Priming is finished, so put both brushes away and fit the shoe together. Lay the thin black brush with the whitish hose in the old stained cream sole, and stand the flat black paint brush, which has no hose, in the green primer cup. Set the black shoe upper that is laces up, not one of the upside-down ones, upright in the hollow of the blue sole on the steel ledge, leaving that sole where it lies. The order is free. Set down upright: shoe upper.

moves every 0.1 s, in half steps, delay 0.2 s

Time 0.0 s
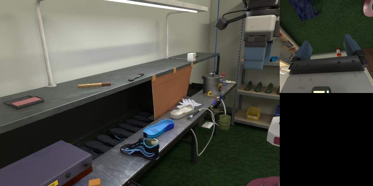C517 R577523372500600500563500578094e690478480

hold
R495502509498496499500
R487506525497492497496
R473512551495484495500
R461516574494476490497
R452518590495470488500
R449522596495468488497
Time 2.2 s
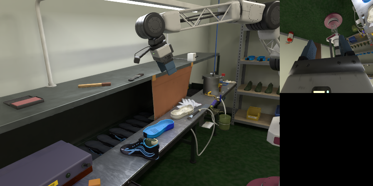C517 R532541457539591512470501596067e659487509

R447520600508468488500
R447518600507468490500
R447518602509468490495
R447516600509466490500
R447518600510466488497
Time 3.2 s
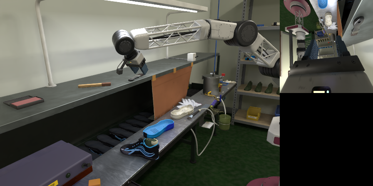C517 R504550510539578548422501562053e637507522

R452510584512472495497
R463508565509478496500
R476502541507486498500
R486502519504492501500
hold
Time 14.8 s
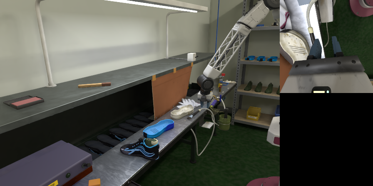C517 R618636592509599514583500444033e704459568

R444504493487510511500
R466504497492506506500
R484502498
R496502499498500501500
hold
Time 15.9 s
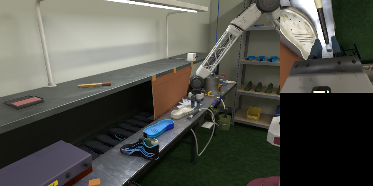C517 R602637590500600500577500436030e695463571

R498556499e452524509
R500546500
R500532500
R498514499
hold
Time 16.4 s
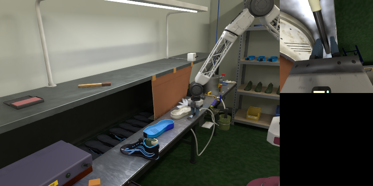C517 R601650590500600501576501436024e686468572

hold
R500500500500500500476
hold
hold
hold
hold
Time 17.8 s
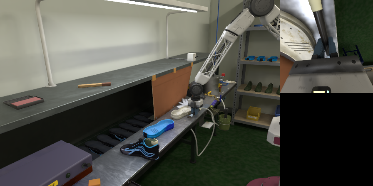C517 R601647590500600501576500435016e687467572

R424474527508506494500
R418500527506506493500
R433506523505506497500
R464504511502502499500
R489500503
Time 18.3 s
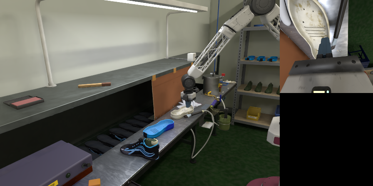C517 R588636594506600506572500431000e685467572

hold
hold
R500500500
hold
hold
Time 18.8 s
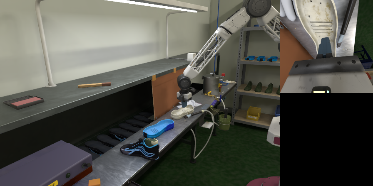C517 R583636596507600507572500430000e682469572

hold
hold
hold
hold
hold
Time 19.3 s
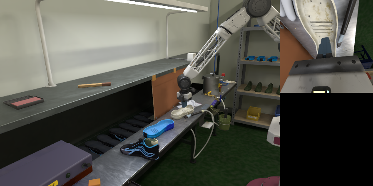C517 R583636596507600507572500430000e682469572

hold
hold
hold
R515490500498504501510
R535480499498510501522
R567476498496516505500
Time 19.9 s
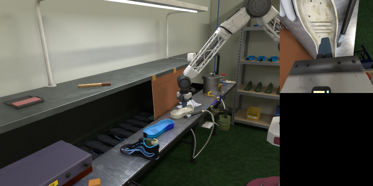C517 R583636596507600507572500430000e682469572

R590482498494522507534
R592502498492524508500
R578522497494522507510
R554528498496516505500
R532520498
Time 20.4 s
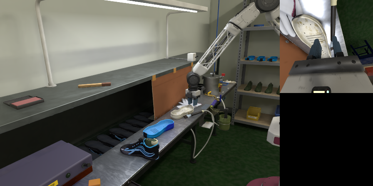C517 R601632595502600502560500420034e696461572

R515512500500504500500
R504504499500502500500
R500500500
hold
R500502500500500500495
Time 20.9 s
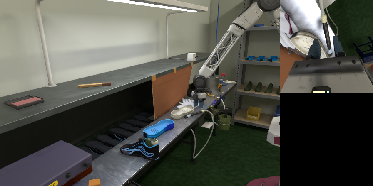C517 R609637595500600500553500415038e699461573

R500518500
R501538498498500499494
R499552498
R498556499500500500500
R500546500
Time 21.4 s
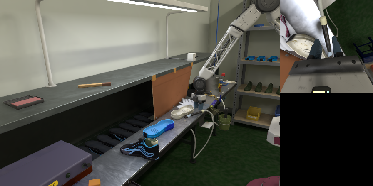C517 R609642595500600499553500415032e696463574

R502530501
R500514500
hold
R500500500
R500500500500500500468
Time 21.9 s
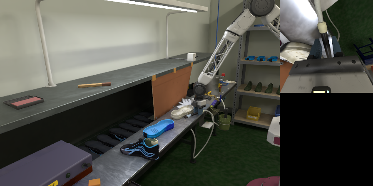C517 R609651595500600500553500415032e689468575

hold
hold
hold
hold
hold
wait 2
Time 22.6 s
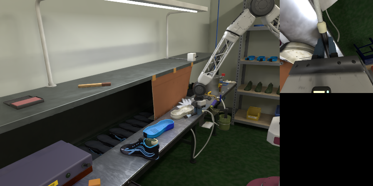C517 R609651595500600500553500415015e689468575

R500482500501498498500
R500460500503494497500
R495430503503488497500
R486416506504482495500
R452436518504480493500
R422474528505482491500
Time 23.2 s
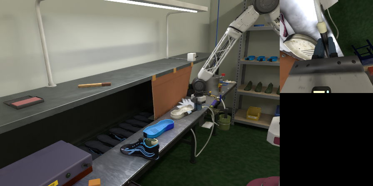C517 R608640595502600501559500419015e694464574

R414500532504484493500
R421502530505486495500
R442502521504490499500
R466502511502494499500
R484502506
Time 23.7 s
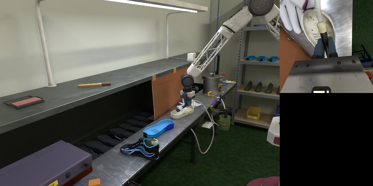C517 R589635602508600506570499429015e687467575

hold
hold
hold
R502514501500498500500
R502528501
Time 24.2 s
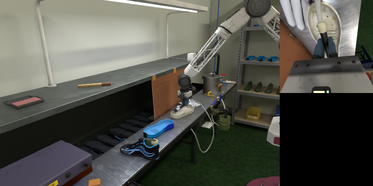C517 R586635603508599507571499430015e684469576

R502534501500498500500
R500532500
R500528500
R500522500500500500512
R498512499
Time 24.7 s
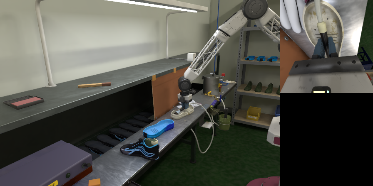C517 R587643603508599507572499431015e680472577

hold
R500502500
hold
hold
hold
hold
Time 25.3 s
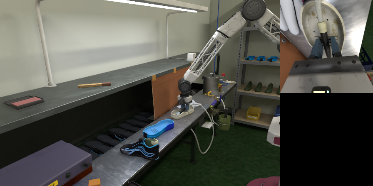C517 R586645603508599507572499431027e678473577

R500480500499494502500
R499460498497486503500
R493436481495476503500
R486428459493470502506
R476438431493466504500
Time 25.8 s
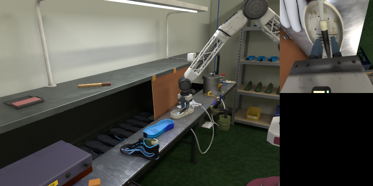C517 R586641603506600507575500434027e681471576

R469464408491464504511
R465478395491466502500
R463482392491466502516
R463482392491466502500
R463482394492468500505
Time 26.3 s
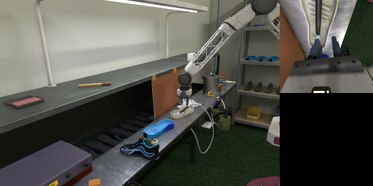C517 R580627584502600501592498460038e687466567

R461482394492468500500
R461484394490466499504
R457486395490466499500
R456488396490466499505
R451488399492466500500
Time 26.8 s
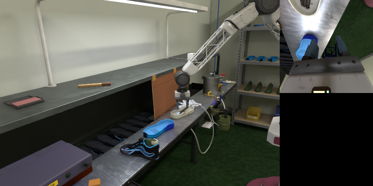C517 R570623555503600494599497490052e684467557

R449490401492466498505
R444492402490466497500
R442492403490464497504
R439492406491464495500
R436496410493466496500
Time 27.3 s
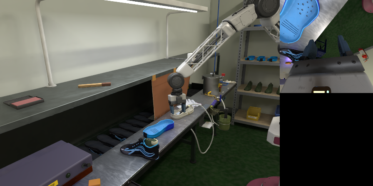C517 R557620528508599488597495522062e675472546

R433498411493466496500
R430498414493466494500
R428500416493466494500
R425502419493466494503
R422502420493464494500
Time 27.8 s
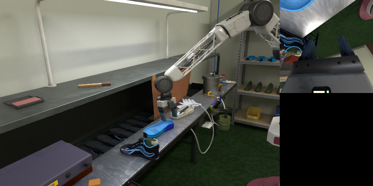C517 R540618504516598486585493552066e660483535

R419504426493466494500
R418506429495466495500
R419508432495468495504
R425510440496472493500
R431508450498474493500
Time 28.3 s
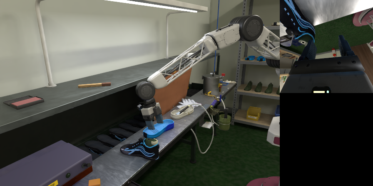C517 R519619483527596488563492577068e643503524

R448506463499480498500
R469504479498488499500
R484500491
R495502496
R500500500500500500500
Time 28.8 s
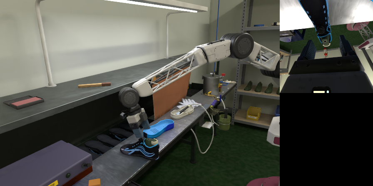C517 R504620471533594492546491589070e630522516

hold
hold
R500508500497500495500
R500520500493500490503
R502542501486500482500
R504554499482500476500
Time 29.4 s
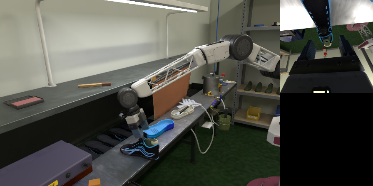C517 R503621471534594491545492589070e629524516

R505558497478500473500
R505552497477500471500
R503546497478500473500
R502540499482500476500
R502528499488500484500
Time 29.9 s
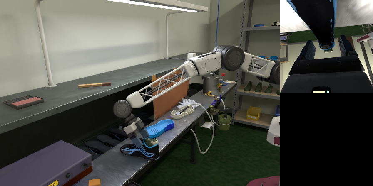C517 R504634470553582477544497590073e620539518

R502520499493500490500
R501506498495500495500
R500504500
hold
R500500500500500500460
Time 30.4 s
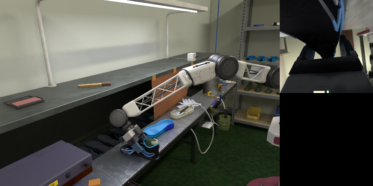C517 R505641470564571469543500590073e615549519

R500500500500500500460
R500500500500500500460
hold
R500500500
R500500500500500500460
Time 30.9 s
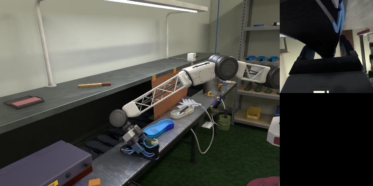C517 R505641470564570469543500590073e615549519

R500500500500500500490
R500500500500500500490
R501500498500500500490
R501500498500500500490
R500500500500500500490
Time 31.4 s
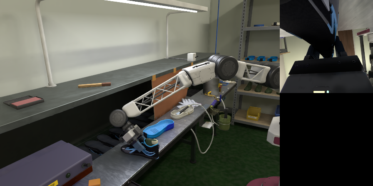C517 R505641470564570469543500590044e615549519

R500500500500500500490
R500500500500500500490
R500500500500500500490
R500500500500500500490
R500500500500500500490
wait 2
R500484500
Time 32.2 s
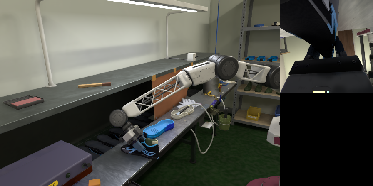C517 R505641470564570469543500590043e615549519

R500466500
R498444499
R498434499
R498444499
R500464500
R500486500
